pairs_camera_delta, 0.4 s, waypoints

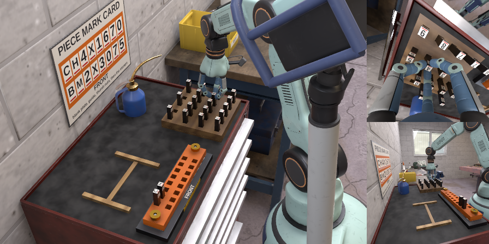R 104 -96 1457, 2 77 63, -39 59 -70, 10, tips 0 -11 146, 12 6 147, -13 6 146. Base. Camera 933, -2 -77 -64

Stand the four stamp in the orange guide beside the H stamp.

position x=-4 y=-39 z=-40 rotation rx=+0.1 ry=+0.0 rz=+0.0 grip=-10 thumb thumb_x=+0 thumb_y=+3 thumb_z=-2 index index_x=-10 index_y=-2 index_z=-5 middle middle_x=+9 middle_y=-4 middle_z=-5 | base forward=+0 left=+0 turn_left=+0.0
